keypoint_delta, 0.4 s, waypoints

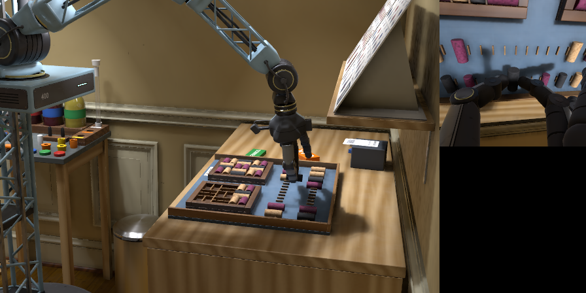R 214 526 1595, 17 98 8, 23 -12 97, 15, tips 0 -19 176, 30 117 163, 0 19 178, -30 113 166. Camera 616, 0 27 96, 100 -1 0

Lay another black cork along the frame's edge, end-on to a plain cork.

R389501517492498530485499502t500503499i500499502m500495498r500497502
